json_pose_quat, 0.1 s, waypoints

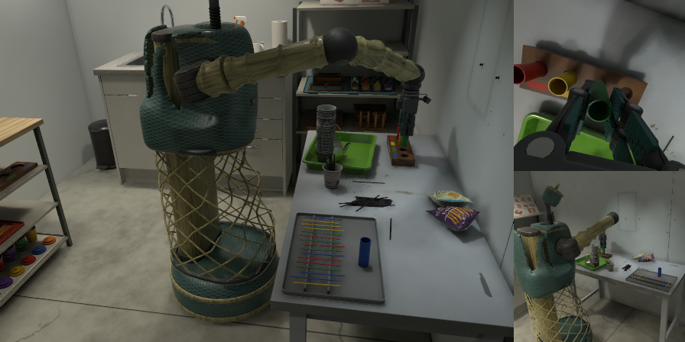R 780 245 125, 1 1 -100, 22 -98 0, 26. Base. Camera 874 -1502 778, -37 82 -45, 92 39 -4
{"arm": {"position": [0.780, 0.245, 0.125], "rotation": [0.003, -0.994, -0.110, -0.005], "gripper": 0.026}, "base": [0.000, 0.000, 0.000]}

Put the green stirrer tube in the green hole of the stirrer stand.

{"arm": {"position": [0.780, 0.245, 0.123], "rotation": [-0.001, -0.993, -0.116, -0.005], "gripper": 0.025}, "base": [0.000, 0.000, 0.001]}
